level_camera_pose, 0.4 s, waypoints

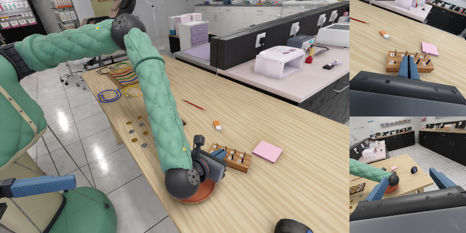R -162 210 103, 93 22 29, 31 -8 -95, 110. L 111 462 421, 63 35 69, 74 0 -67, 4. Camera 511, -6 57 82, 100 10 0
R459553276593522529531492405110 L528615355563535569574500433004

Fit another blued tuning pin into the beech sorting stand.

R459552276593522529531492405110 L527617355563535570574500433000
